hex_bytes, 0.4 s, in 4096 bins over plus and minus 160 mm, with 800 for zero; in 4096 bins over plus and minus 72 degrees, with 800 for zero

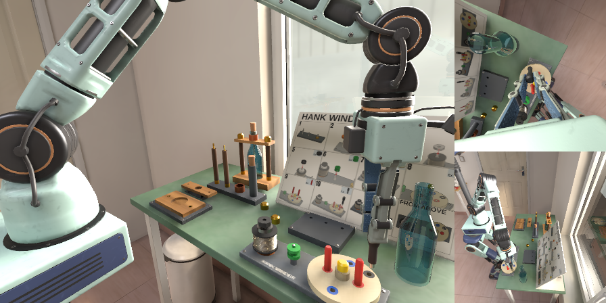R 222 242 356, 0 100 1, -15 1 -99, 18. Base. Camera 1157, -2 27 96, 100 8 0

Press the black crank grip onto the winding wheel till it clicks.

7F07F8849800800800ED7800800800
